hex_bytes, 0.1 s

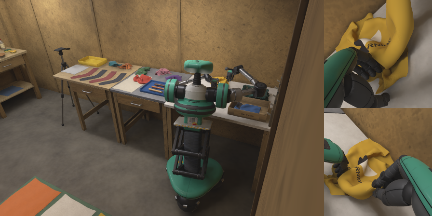R 586 1031 2112, -18 97 14, -1 -14 99, 0, tips 12 46 124, 22 49 125, 2 47 125, -13 47 122, -27 49 110. L 468 1146 2156, 9 100 4, -61 8 -79, 41, tips 15 -19 124, 21 -75 125, 4 -75 125, -13 -76 121, -28 -77 109. Base. Camera 1164, -3 53 85, 100 5 0

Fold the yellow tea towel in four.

800800800800800800FFF8008008008008008008008008008008008008008008007FF7FB7FA80080080092F7FF7EB800800813800800812800800814800800814800800800800
